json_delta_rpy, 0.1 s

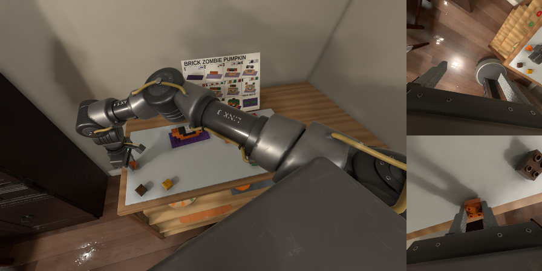R 553 60 32, 0 0 -100, -92 40 0, 31. L 495 405 375, 0 0 -100, 0 -100 0, 110. Base. Head -30 50. Camera 117 -38 617, 56 -32 -77, -50 -87 0

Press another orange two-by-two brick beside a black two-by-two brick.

{"right": {"position": {"x": 1.3, "y": -14.9, "z": 16.8}, "rotation": {"roll": 0.0, "pitch": -0.1, "yaw": 0.5}, "grip": 0.01}}
